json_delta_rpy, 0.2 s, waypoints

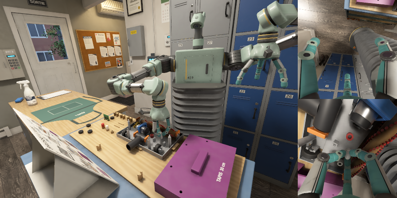R 425 -189 46, 0 1 -100, -91 42 0, 10, tips 0 -12 145, 12 7 146, -11 7 145. L 343 225 287, 0 0 -100, 21 -98 0, 142, tips 0 82 147, 71 -41 147, -71 -41 147. Base. Camera 1006 -72 445, -91 -25 -34, -24 97 -7

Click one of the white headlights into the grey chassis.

{"right": {"position": {"x": 0.3, "y": 0.4, "z": 0.7}, "rotation": {"roll": 0.0, "pitch": 0.1, "yaw": 0.0}, "grip": 0.00, "thumb": {"thumb_x": 0.0, "thumb_y": -1.0, "thumb_z": 0.0}, "index": {"index_x": 1.0, "index_y": 0.0, "index_z": 0.0}, "middle": {"middle_x": -1.0, "middle_y": 0.0, "middle_z": 0.0}}, "left": {"position": {"x": 1.3, "y": -0.3, "z": -0.3}, "rotation": {"roll": 0.1, "pitch": 0.1, "yaw": 0.0}}, "base": {"forward": 0.0, "left": 0.1, "turn_left": 0.0}}
